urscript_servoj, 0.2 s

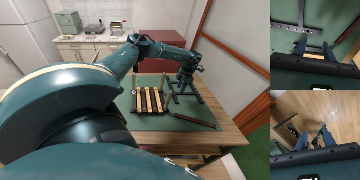R joints 141 74 -127 107 -74 99 -103, 388 -391 322, 0 1 -100, -73 -68 0, 46. L joints 91 40 -109 61 -80 75 -15, 577 332 119, -1 0 -100, -58 -81 0, 46. Torso joints 475. Base. Head 57 43. Camera 74 70 569, 40 62 -68, 84 -54 0
servoj([2.4576, 1.2958, -2.2117, 1.8691, -1.2897, 1.7196, -1.8035]) # right
rq_move(149) # right
servoj([1.5814, 0.6924, -1.9002, 1.0693, -1.4049, 1.3033, -0.2663]) # left
rq_move(147) # left
set_torso([0.475])
set_base([0.000, 0.000, 0.0000])
set_head([0.9992, 0.7495])

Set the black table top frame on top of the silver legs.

servoj([2.4575, 1.2966, -2.2121, 1.8696, -1.2898, 1.7194, -1.8037]) # right
servoj([1.5358, 0.6246, -1.8816, 0.9649, -1.4052, 1.2817, -0.4838]) # left
set_base([0.000, 0.000, 0.0002])
set_head([0.9974, 0.7494])
